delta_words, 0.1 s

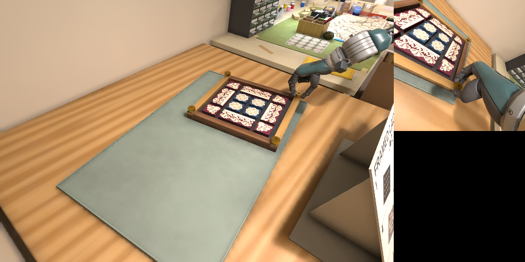R 380 471 748, -3 100 2, -82 -4 57, 16, tips 16 32 124, 24 61 126, 6 64 125, -10 42 56, -22 42 50. Base. Camera 522, 2 66 75, 100 -3 0

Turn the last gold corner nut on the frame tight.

R right 1 down 1 away 1 cw 28 close 15t500512496i498491497m499492497r500500500l501500501 B500500500
